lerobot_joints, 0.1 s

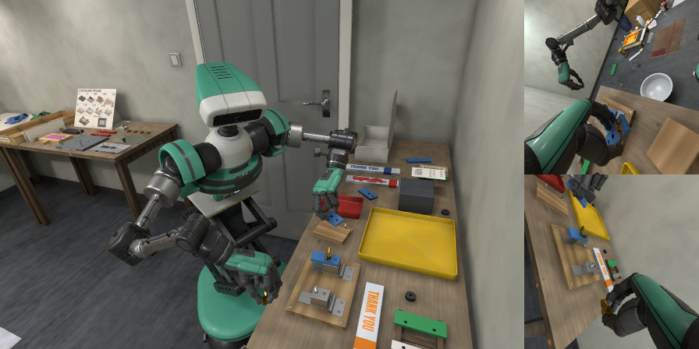R joints 67 58 -27 95 85 -73 -42, 624 -298 134, 33 -5 -94, 51 85 13, 8, tips 14 31 125, 23 55 125, 6 52 125, -10 43 56, -22 42 51. L joints 89 43 -57 108 92 -74 -39, 526 44 131, 32 -3 -95, 7 100 0, 29, tips 15 -25 124, 24 -70 125, 6 -68 125, -10 -43 55, -22 -42 51. Torso joints 137. Base. Camera 1036 -587 711, -70 54 -47, 65 76 -10
{"right_j1.pos": 67.1, "right_j2.pos": 57.8, "right_j3.pos": -26.8, "right_j4.pos": 94.6, "right_j5.pos": 84.7, "right_j6.pos": -73.2, "right_j7.pos": -41.8, "right_grip.pos": 8, "right_thumb_x.pos": 14.4, "right_thumb_y.pos": 30.6, "right_thumb_z.pos": 124.6, "right_index_x.pos": 23.4, "right_index_y.pos": 54.6, "right_index_z.pos": 125.2, "right_middle_x.pos": 6.2, "right_middle_y.pos": 52.3, "right_middle_z.pos": 125.2, "right_ring_x.pos": -10.0, "right_ring_y.pos": 42.8, "right_ring_z.pos": 56.0, "right_little_x.pos": -21.9, "right_little_y.pos": 42.1, "right_little_z.pos": 50.7, "left_j1.pos": 89.0, "left_j2.pos": 42.7, "left_j3.pos": -57.0, "left_j4.pos": 108.2, "left_j5.pos": 91.5, "left_j6.pos": -73.6, "left_j7.pos": -39.1, "left_grip.pos": 30, "left_thumb_x.pos": 14.5, "left_thumb_y.pos": -25.4, "left_thumb_z.pos": 124.1, "left_index_x.pos": 24.1, "left_index_y.pos": -70.5, "left_index_z.pos": 125.4, "left_middle_x.pos": 6.3, "left_middle_y.pos": -67.9, "left_middle_z.pos": 124.8, "left_ring_x.pos": -9.8, "left_ring_y.pos": -42.7, "left_ring_z.pos": 55.5, "left_little_x.pos": -21.8, "left_little_y.pos": -41.8, "left_little_z.pos": 50.8, "t1.pos": 137.5, "forward.pos": 0.0, "left.pos": 0.0, "turn_left.pos": 0.0}

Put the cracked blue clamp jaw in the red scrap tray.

{"right_j1.pos": 67.2, "right_j2.pos": 57.8, "right_j3.pos": -26.8, "right_j4.pos": 94.7, "right_j5.pos": 84.7, "right_j6.pos": -73.3, "right_j7.pos": -41.7, "right_grip.pos": 0, "right_thumb_x.pos": 14.2, "right_thumb_y.pos": 50.7, "right_thumb_z.pos": 118.3, "right_index_x.pos": 21.1, "right_index_y.pos": 44.4, "right_index_z.pos": 121.1, "right_middle_x.pos": 5.3, "right_middle_y.pos": 41.7, "right_middle_z.pos": 119.0, "right_ring_x.pos": -10.1, "right_ring_y.pos": 43.0, "right_ring_z.pos": 55.9, "right_little_x.pos": -21.6, "right_little_y.pos": 42.1, "right_little_z.pos": 50.6, "left_j1.pos": 85.1, "left_j2.pos": 51.8, "left_j3.pos": -52.4, "left_j4.pos": 112.0, "left_j5.pos": 101.7, "left_j6.pos": -77.0, "left_j7.pos": -51.4, "left_grip.pos": 14, "left_thumb_x.pos": 17.9, "left_thumb_y.pos": -52.0, "left_thumb_z.pos": 115.4, "left_index_x.pos": 22.3, "left_index_y.pos": -55.7, "left_index_z.pos": 121.3, "left_middle_x.pos": 5.8, "left_middle_y.pos": -55.7, "left_middle_z.pos": 120.2, "left_ring_x.pos": -10.0, "left_ring_y.pos": -42.6, "left_ring_z.pos": 55.6, "left_little_x.pos": -21.4, "left_little_y.pos": -41.8, "left_little_z.pos": 50.9, "t1.pos": 137.2, "forward.pos": 0.0, "left.pos": 0.0, "turn_left.pos": 0.0}
